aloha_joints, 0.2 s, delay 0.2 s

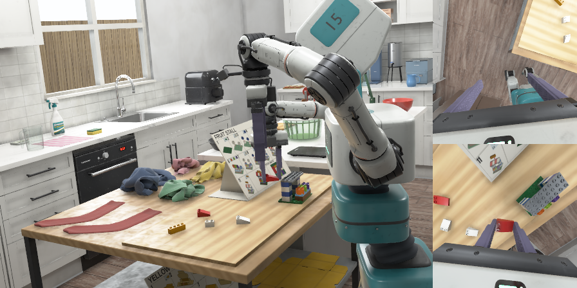R joints 86 89 -73 124 -83 100 -69, 325 -394 137, 0 0 -100, -97 -26 0, 47. L joints 154 40 -112 104 141 -101 60, 326 181 371, 0 0 -100, 0 -100 0, 128. Torso joints 373. Base. Camera 259 1450 657, 14 -97 -20, -99 -12 -8
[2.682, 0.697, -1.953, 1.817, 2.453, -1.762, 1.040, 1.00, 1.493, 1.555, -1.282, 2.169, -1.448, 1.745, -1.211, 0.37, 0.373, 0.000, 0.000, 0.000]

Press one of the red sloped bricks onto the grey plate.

[2.683, 0.696, -1.953, 1.817, 2.453, -1.762, 1.041, 1.00, 1.536, 1.794, -1.340, 2.151, -1.456, 1.728, -1.155, 0.28, 0.373, 0.000, 0.000, 0.000]
